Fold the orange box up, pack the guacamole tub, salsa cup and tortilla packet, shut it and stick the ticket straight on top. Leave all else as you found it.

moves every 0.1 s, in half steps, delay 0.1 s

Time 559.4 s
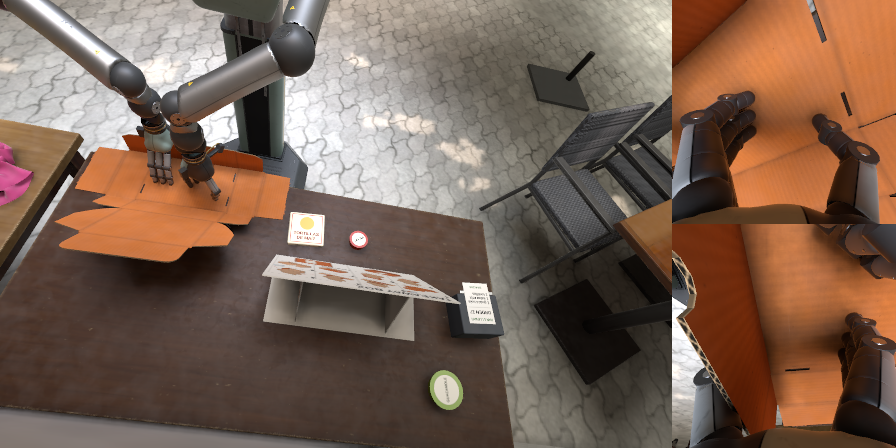C561 R401717412500600498491498400126t500429646i523575646m500575646r477575646e341615439 L433717389500600500577500436066t500543645i523459646m500459647r477459647e493608411

R501516502r500498501
Rt500499500i500497502m500497502
Rt500499500
Ri500496502r500497502
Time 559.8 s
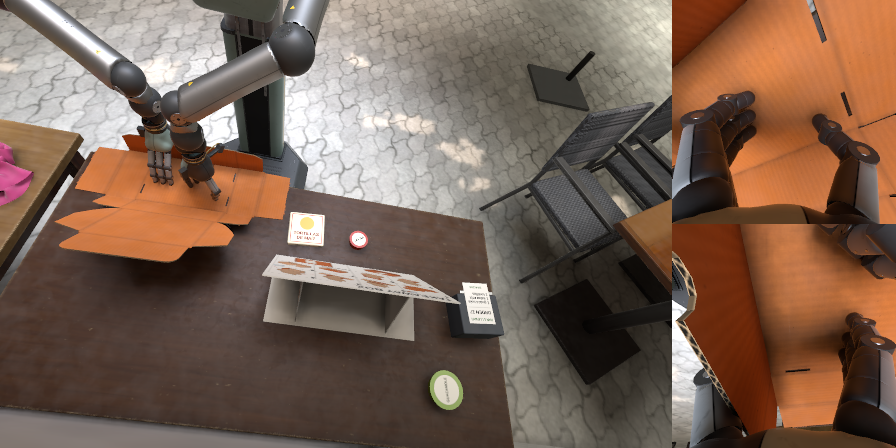C561 R401718412500600496490496401126t500426646i523575646m500575646r477575646e341615439 L433717389500600500577500436066t500543645i523459646m500459647r477459647e493609411

Rt500499499m500496501
R500516500t500499499 L502500499500500500500
R500518500t500498499m500496501 L506492501500502500500
Rr500497501 L511486502t500498500i500501500m500501500r500502500
Ri500497501 L532474500t500494500i500507499m500506500r500505500
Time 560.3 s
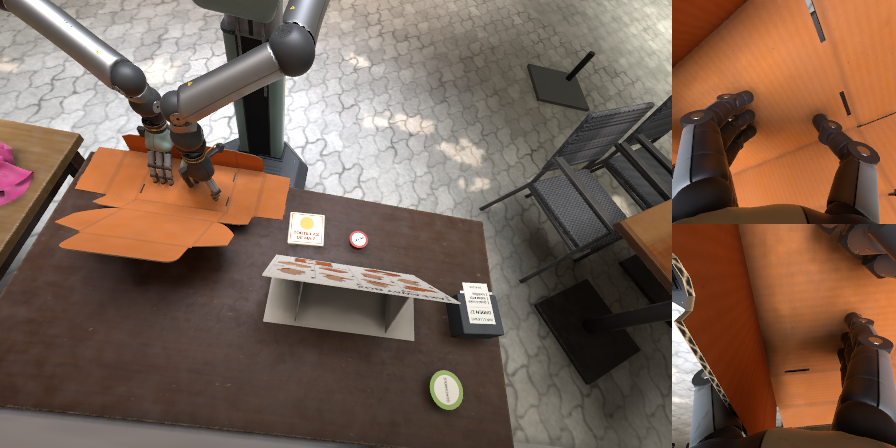C561 R401718412500600496490496401126t500425645i523574647m500574646r477574647e341615440 L434717390500600501576500435068t500543645i523457647m500458647r477459647e494607411

L552466491t500491500i500510499m500509500r500508500
L566470486501498502500t500489500i500512500m500511500r500510500
R501520504 L569480487502494506500t500488500i500512500m500512500r500511500
L571488487505488514500t500488500i500512500m500512500r500512500
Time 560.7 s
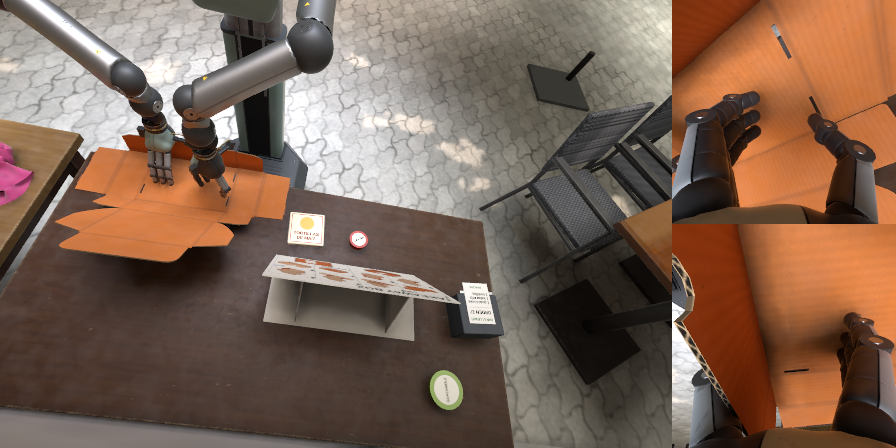C561 R401718412500600495490495401126t500424645i523574647m500574646r477574647e341615440 L445710388499600501577501436049t500534645i523468647m500468647r477468647e509603410

Rr500498501 L573494486508480522500t500488500i500512500m500512500r500512500
L576496487510476525500t500488500i500512500m500512500r500512500e612506522
L577498488509476528500t500488500i500511500m500511500r500511500e615506533
L575498489509478528500t500490496i500505498m500505498r500505498
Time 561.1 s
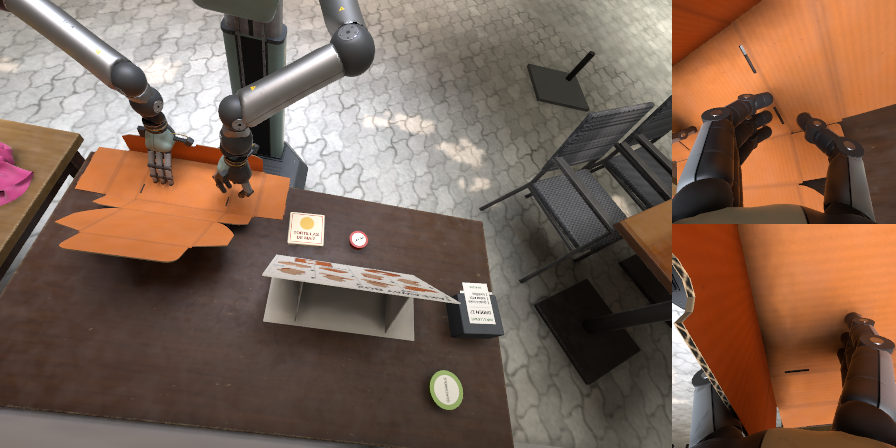C561 R401718412500600495490495401126t500424645i523574646m500574646r477574647e340615440 L461709385483598505584517449021t500521645i523482647m500482647r477482647e534604415

R499520503 L574500488510478525500t500499500i500501500m500501500r500501500
L572498482508476526500t500498500i500502500m500502500r500502500
L566500476508476526500t500496499i500502500m500502500r500502500
Rm500497502 L552504459508476526500t500486494i500508497m500508497r500508497
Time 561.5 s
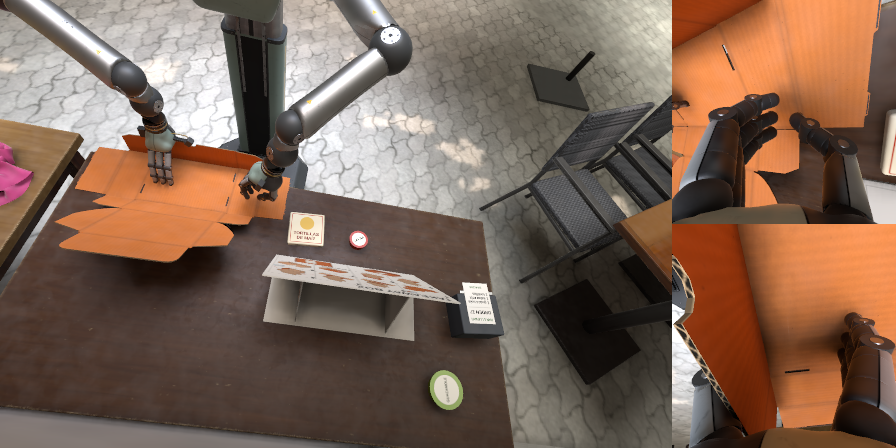C561 R401718412500600495490495401126t500424645i523574646m500574646r477574647e340615440 L476709382463593506586537466012t500515644i523486646m500486647r477486646e553608425

L533508443508476526500t500499501i500501500m500501500r500501500
Rt500501500i500496502 L517510433510476525500t500498500i500502500m500502500r500502500
L503510430510476525500t500493497i500504499m500505499r500505499
Rr500497501 L497510429508476526500t500504502i500498501m500499501r500499501
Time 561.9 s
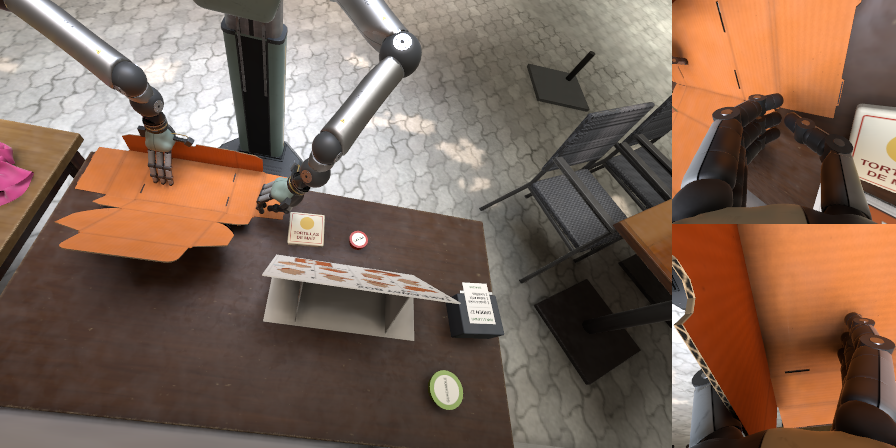C561 R402718412499600495490495401126t500425645i523574646m500575647r477574647e340615440 L482710370445583504582555485002t500510643i523490646m500490646r477490646e553614426

Rm500496501 L497510429508476526500m500497501
L496510430506480523500
Rt500500501 L489510432504484517500
L471512444
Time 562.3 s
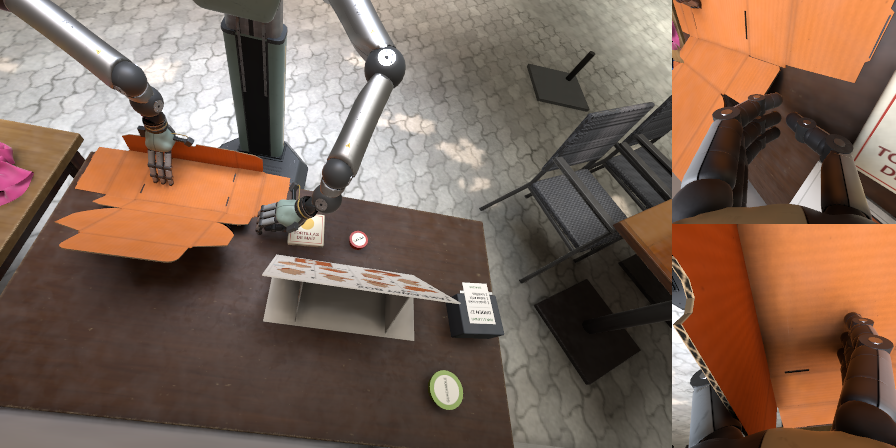C561 R402718412500600495490495401126t500425645i523574647m500574646r477574646e340615440 L481712354431572498572569501007t500513645i523488646m500488646r477489646e543622422

Rt500501501 L453514460501496502500
L439514482500498500500
R499520503 L436512503
Rt500501500 L457508530
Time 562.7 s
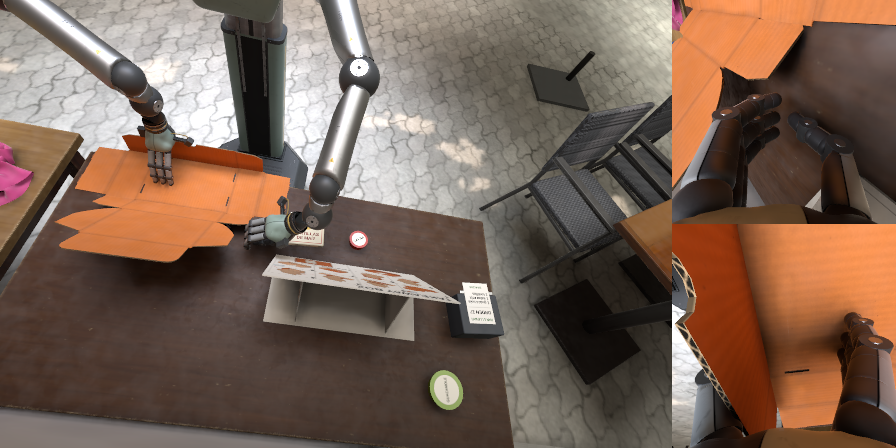C561 R401718412500600494490494401126t500425646i523574647m500574646r477574646e340615440 L471715347429571497571571503008t500513645i523488646m500488646r477489646e531625419

L484502550e555498520
L504496563
L508494568i500501500
Rt500499500 L505488564
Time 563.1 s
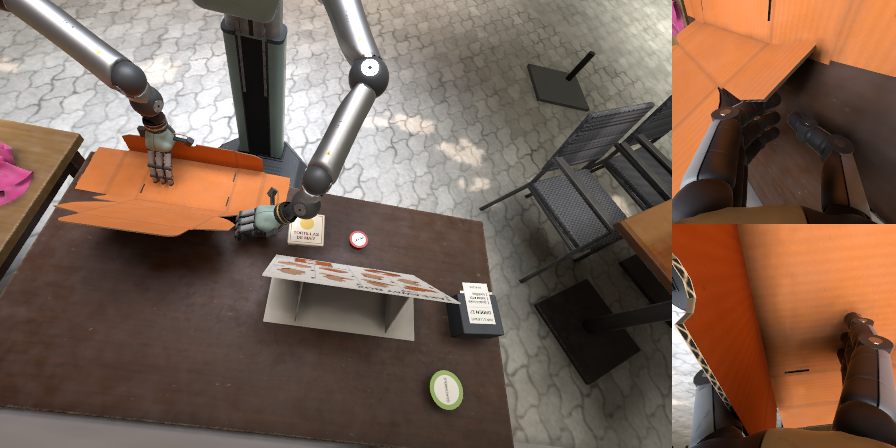C561 R402718412500600494490494401126t500426646i523574647m500574646r477574646e340615440 L468715358429571496571571503008t500513645i523487647m500488646r477489646e546625424

L496482558
Rt500499499 L486480553
L473480545
Rm500497502 L458482534500502500500
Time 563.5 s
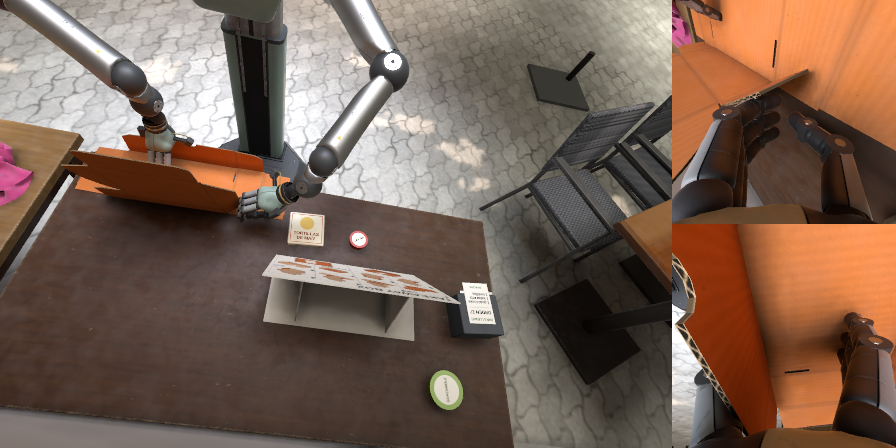C561 R402718412500600494490494401126t500425645i523574647m500574646r477574646e340615440 L466711370429571496571571503008t500514645i523489646m500488646r477489646e555624430

L448484524
L441486516e481500486
Rm500496502 L439490513e476498483
L445494511i500498500e475504485
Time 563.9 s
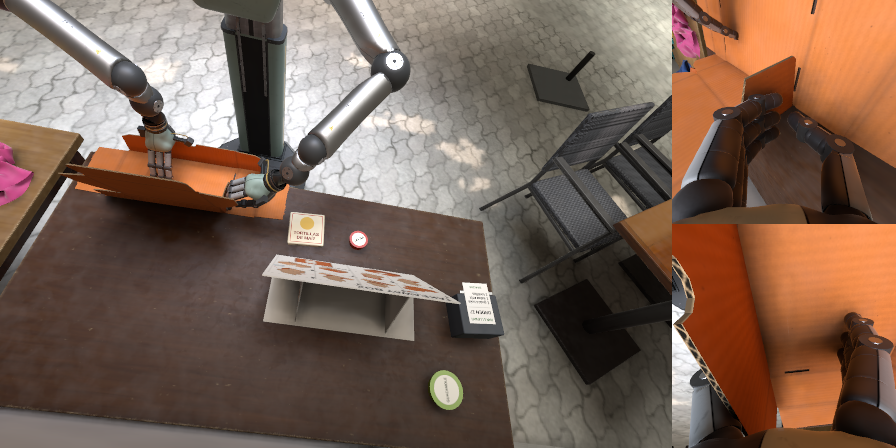C561 R402718412500600494490494401126t500424645i523574647m500574647r477574646e340615440 L455708375429571497571571503008t500514645i523489646m500488646r477489646e552624428

L456500513i500499500r500497501
Rm500496501 L474500508r500495502
L498500504r500495502
L528498510
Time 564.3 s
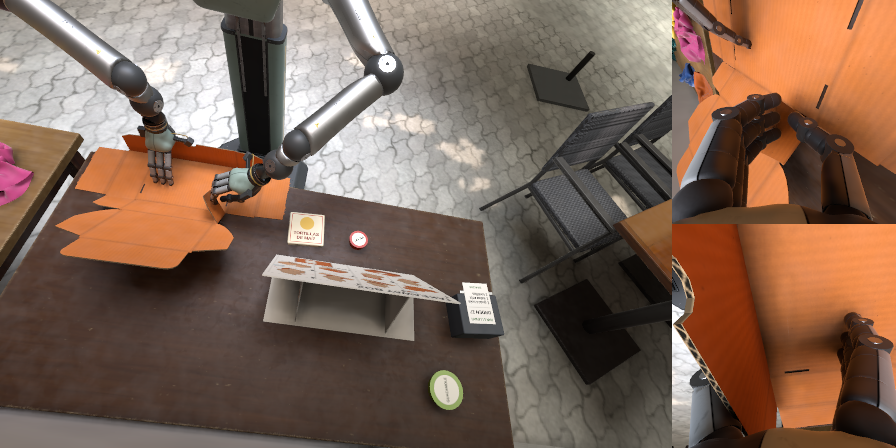C561 R402718412500600494490494401126t500424644i523574647m500574647r477574646e340615440 L448707378429571497571571503008t500514645i523488646m500488646r477490646e549625427

L559496518r500496501
Rt500500501r500498502 L581494519
L589496519t500502500i500498500m500498500
Rt500501501 L587508527499502496500t500505500i500495500m500495500r500496500
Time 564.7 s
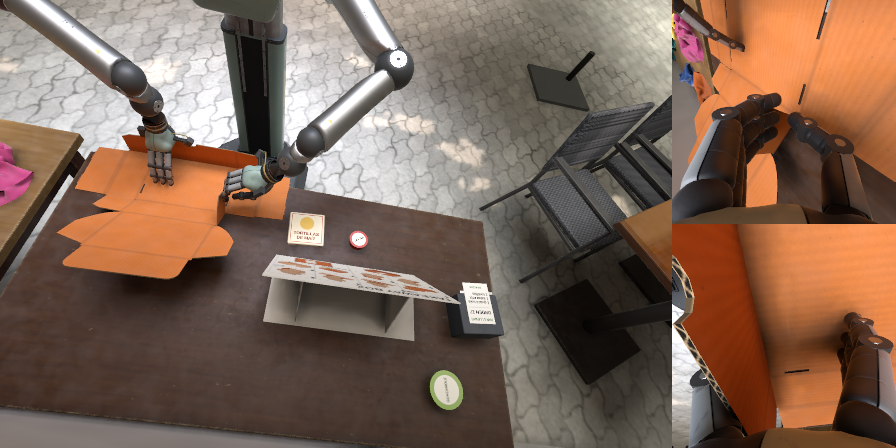C561 R402718412500600494490494401126t500423645i523574647m500574646r477574647e340615440 L461706381429571496571571503008t500514645i523488646m500488646r477486647e561622435

Rt500502501 L579522540500506493500t500508500i500492500m500492500r500494499
L575526548500506490500t500511500i500490500m500489500r500491499e539484536
L572526555500506490500t500509500i500491500m500491500r500492500e539482539
Rt500501500r500497500 L555518569500506490500e538484542
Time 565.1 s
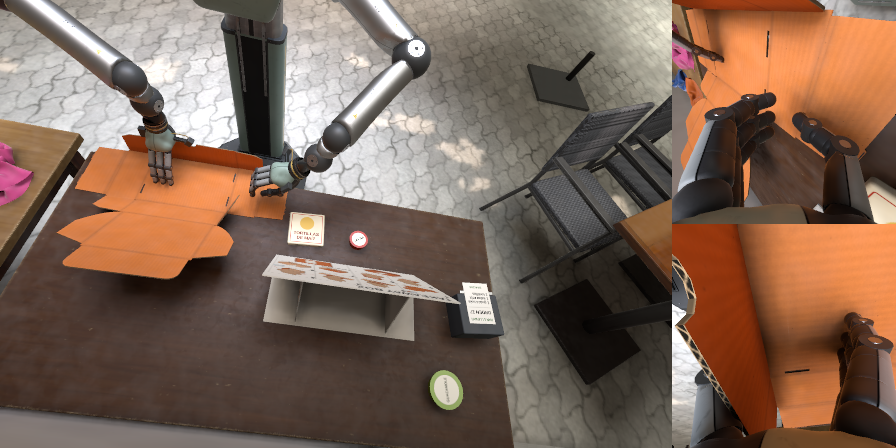C561 R402718412499600494490494401126t500424645i523574647m500574646r477574647e340615440 L479711390433575498575567500026t500522645i523479646m500479646r477479646e571619443

L537512582500506490500e536484541
L524506591500508490500
L513500593500508490500t500501500
L500500595500506490500
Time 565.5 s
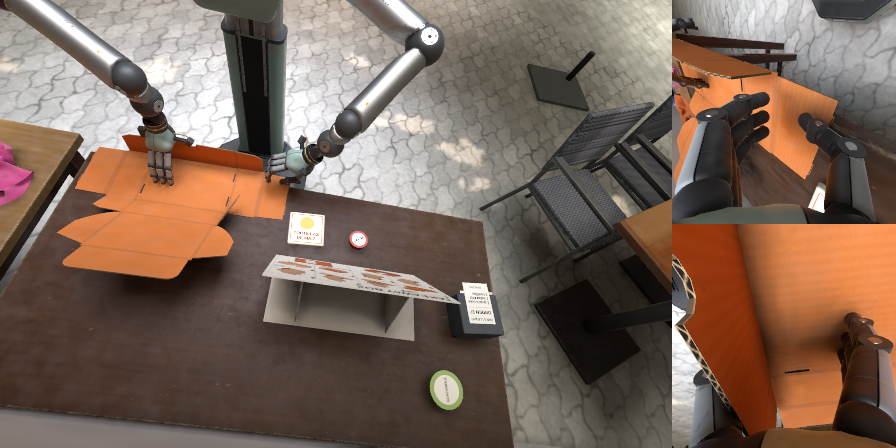C561 R402718412500600494490494401126t500425645i523574647m500574646r477574646e340615440 L487713409439579502579561496034t500526645i523475647m500475646r477475647e578615453

Rt500499500 L485500588502506492500
L453500559502506492500
Rt500499499 L427500531502506492500
Ri500496501 L445500511501504494500
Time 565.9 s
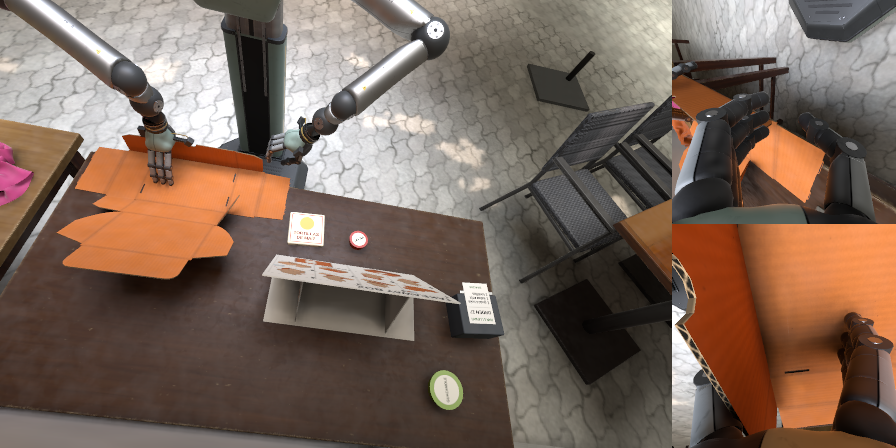C561 R402718412500600494490494401126t500424645i523574647m500574646r477574646e340615440 L481713425444583504583556493034t500527645i523475647m500475646r477475647e577617452

R499522503r500497502 L478500503
Rm500496502
R501520504m500496502
hold
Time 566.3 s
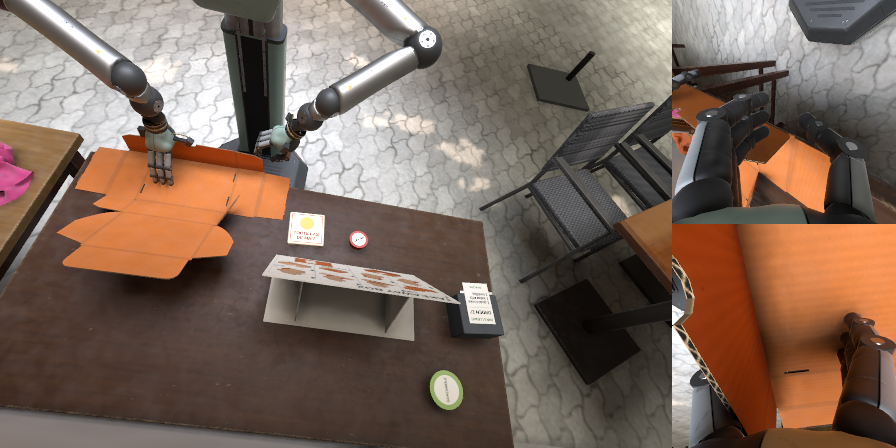C561 R402718412499600494490494401126t500424644i523574646m500574647r477574647e340615440 L476713426446584505583554492034t500527645i523475647m500475646r477475647e576618450

hold
Rt500500501 L499500498
L499500496
Rt500501501m500495502
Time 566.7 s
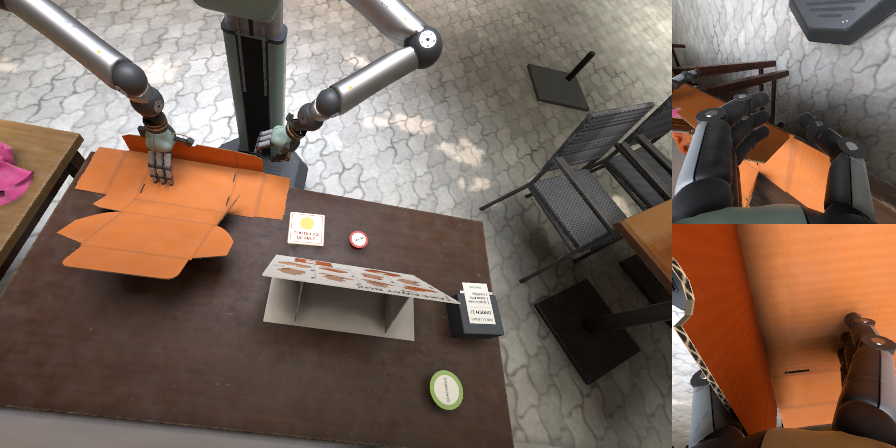C561 R402718412499600494490494401126t500423645i523574646m500574647r477574647e340615440 L476713426446584505583555492034t500527645i523475647m500475646r477475647e575618450

hold
Ri500497502
Rt500501500
Rr500496501 L501500480
Rt500501500i500496502 L502500443e486494476
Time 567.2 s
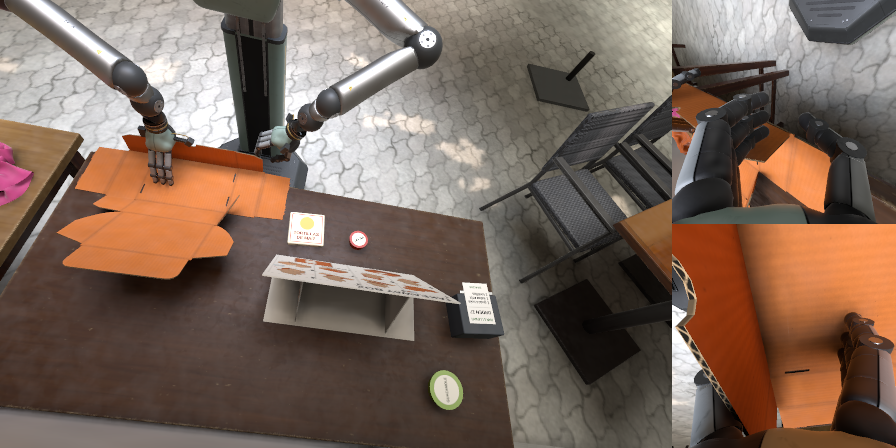C561 R402718412499600494490494401126t500425645i523574647m500574647r477574647e340615440 L476713424446584505583555492034t500527645i523475647m500475646r477475647e575618449

L491500424e472496459
L472498427
R498520504 L454498440
L441498446
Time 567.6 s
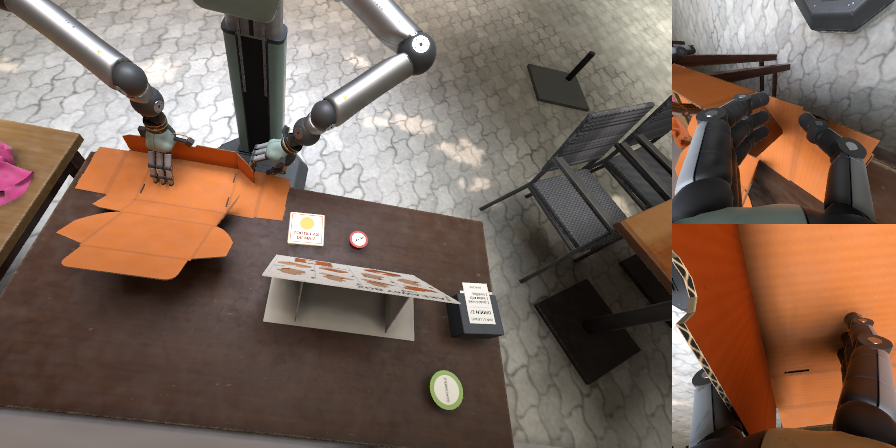C561 R402718412500600494490494401126t500425645i523574647m500574647r477574646e340615440 L471713409446584505583555492034t500527645i523475647m500475646r477475647e567619440

Rt500499500m500495502 L435498452
L433498459
L432500472
L432500489
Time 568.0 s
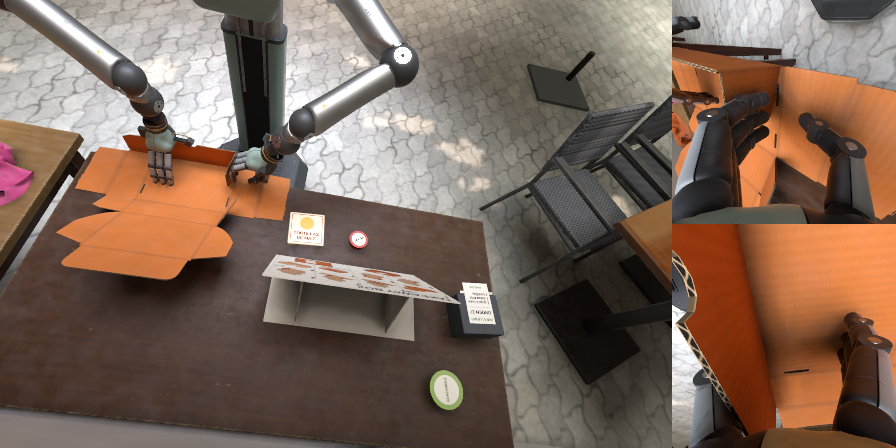C561 R402718412500600494490494401126t500424645i523574647m500574647r477574646e340615440 L457713400446584505583555492034t500527645i523476646m500475646r477475647e555622430

L441500509e461508476
L451500524e473508485
L468500527i500498501e485506493
L481500522
